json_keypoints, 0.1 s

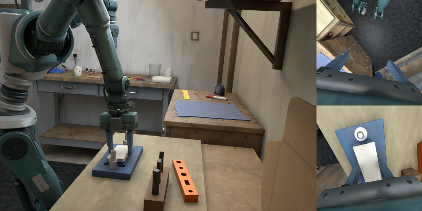R 203 -474 63, 2 -12 -99, 75 -65 9, 51. L 409 79 352, 0 0 -100, 0 100 0, 110. Base. Camera -165 -1197 409, 56 80 -23, 83 -56 5
{"right": {"points": [200.7, -459.6, 182.6, 176.1, -450.7, 60.3, 229.6, -496.9, 66.7]}, "left": {"points": [408.8, 79.5, 471.6, 408.8, 144.4, 351.5, 408.9, 14.4, 351.6]}, "base": [0.0, 0.0, 0.000]}

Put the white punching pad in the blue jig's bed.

{"right": {"points": [204.7, -468.2, 178.4, 180.2, -454.6, 57.8, 226.3, -494.5, 59.3]}, "left": {"points": [408.9, 79.9, 471.4, 408.9, 144.8, 351.4, 409.0, 14.8, 351.5]}, "base": [0.0, 0.1, 0.000]}
